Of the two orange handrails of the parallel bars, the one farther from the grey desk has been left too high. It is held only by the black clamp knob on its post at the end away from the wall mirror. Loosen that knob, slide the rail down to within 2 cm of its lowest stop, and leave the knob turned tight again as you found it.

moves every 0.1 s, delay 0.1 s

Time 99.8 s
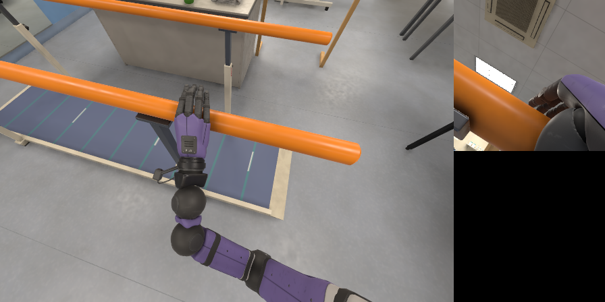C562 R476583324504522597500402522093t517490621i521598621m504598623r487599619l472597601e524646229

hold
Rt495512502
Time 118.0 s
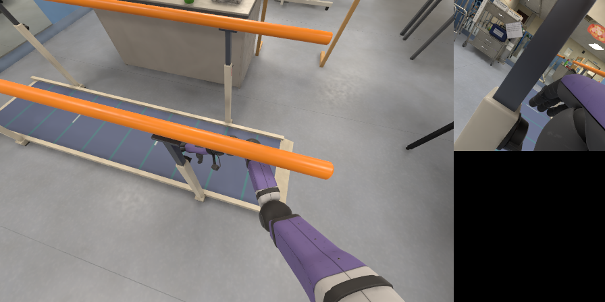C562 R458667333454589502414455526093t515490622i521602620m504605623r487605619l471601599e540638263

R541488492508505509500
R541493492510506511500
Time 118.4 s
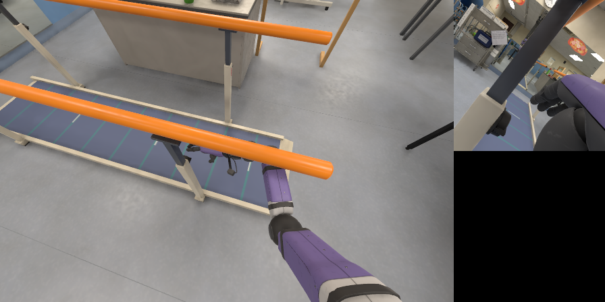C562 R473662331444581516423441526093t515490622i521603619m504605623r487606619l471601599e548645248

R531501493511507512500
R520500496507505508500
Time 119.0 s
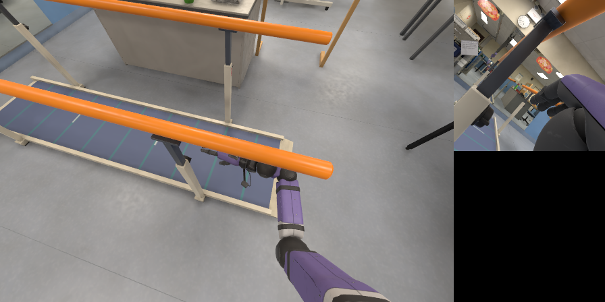C562 R484661329435569531435428523093t515490622i521603619m504605623r487606619l471601599e550647239

hold
hold
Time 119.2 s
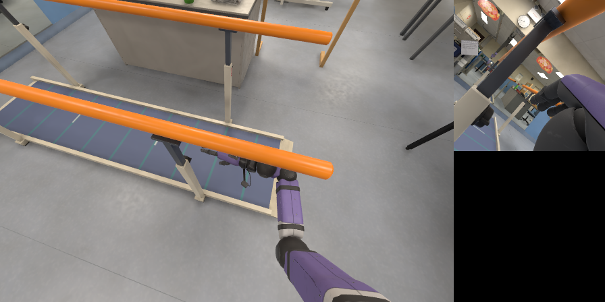C562 R484661329435569531435428524093t515490622i521603619m504605623r487606619l471601599e550647239

hold
hold
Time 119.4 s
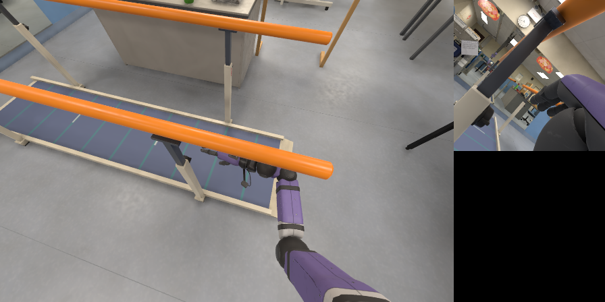C562 R484661329435569531435428524093t515490622i521603619m504605623r487606619l471601599e550647239

hold
hold
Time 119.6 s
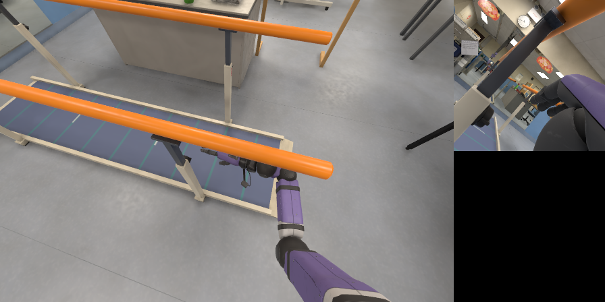C562 R484661329435569531435428524093t515490622i521603619m504605623r487606619l471601599e550647239

hold
hold
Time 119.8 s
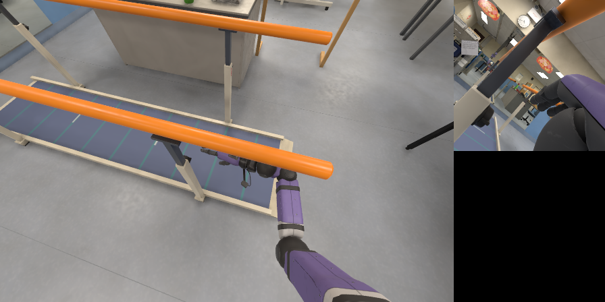C562 R484661329435569531435428524093t515490622i521603619m504605623r487606619l471601599e550647239

hold
hold
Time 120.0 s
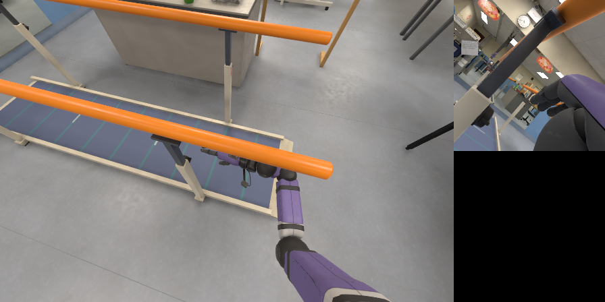C562 R484661329435569531435428524093t515490622i521603619m504605623r487606619l471601599e550647239

done
